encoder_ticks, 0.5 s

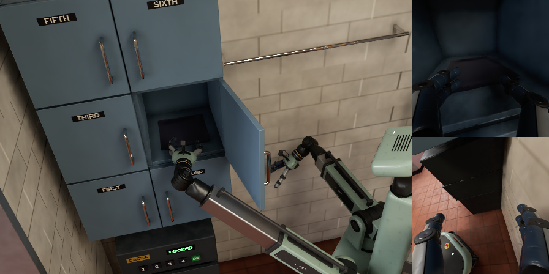R joints 32 98 40 49 -90 27, 554 -271 811, 49 58 -65, 63 -75 -20, 126, tips 0 -75 146, 12 74 147, -12 74 147. L joints 16 124 265 73 -79 30, 734 130 1252, 56 -82 -13, -83 -55 -12, 69, tips 0 44 146, 12 -43 147, -12 -42 146. Torso joints 394. Camera -144 1094 2299, 49 -61 -62, -82 -57 -9
2415,3167,40,2602,1027,2353,126,0,-75,146,12,74,147,-12,74,147,2233,3456,265,2882,1147,2388,69,0,44,146,12,-43,147,-12,-42,146,394

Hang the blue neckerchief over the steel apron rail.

2415,3167,40,2602,1027,2353,126,0,-75,146,12,74,147,-12,74,147,2190,3443,270,2841,1173,2383,70,0,44,146,12,-43,147,-12,-43,146,394
